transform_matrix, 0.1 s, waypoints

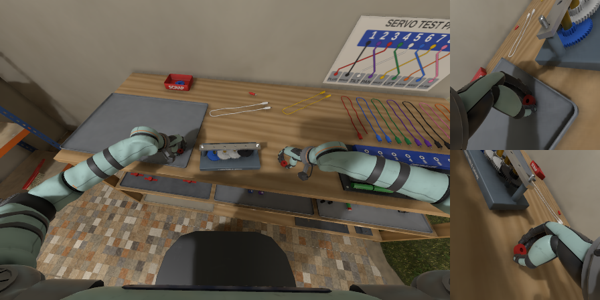R 441 -235 16, 0 0 -100, 89 46 0, 19, tips 13 24 104, 20 55 105, 5 55 105. L 492 195 20, 0 0 -100, -93 38 0, 19, tips 12 -23 104, 20 -53 105, 5 -56 105. Base. Head 1 48. Camera 140 1 548, 56 1 -83, 1 -100 0
right matrix: -0.464 0.886 -0.005 0.441 0.886 0.464 0.004 -0.235 0.006 -0.002 -1.000 0.016; gripper: 0.019; thumb: 0.013 0.024 0.104; index: 0.020 0.055 0.105; middle: 0.005 0.055 0.105
left matrix: -0.376 -0.927 0.000 0.492 -0.927 0.376 0.001 0.195 -0.001 0.000 -1.000 0.020; gripper: 0.019; thumb: 0.012 -0.023 0.104; index: 0.020 -0.053 0.105; middle: 0.005 -0.056 0.105
base: 0.000 0.000 0.000
head: 0.013 0.837

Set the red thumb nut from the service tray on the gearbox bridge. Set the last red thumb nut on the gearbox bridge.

right matrix: -0.905 0.426 -0.002 0.458 0.426 0.905 -0.008 -0.183 -0.002 -0.008 -1.000 0.103; gripper: 0.005; thumb: 0.013 0.041 0.098; index: 0.019 0.047 0.102; middle: 0.005 0.046 0.101
left matrix: -0.107 -0.994 0.001 0.483 -0.994 0.107 0.001 0.155 -0.001 -0.001 -1.000 0.098; gripper: 0.004; thumb: 0.014 -0.039 0.099; index: 0.018 -0.044 0.102; middle: 0.005 -0.049 0.102
head: 0.017 0.839
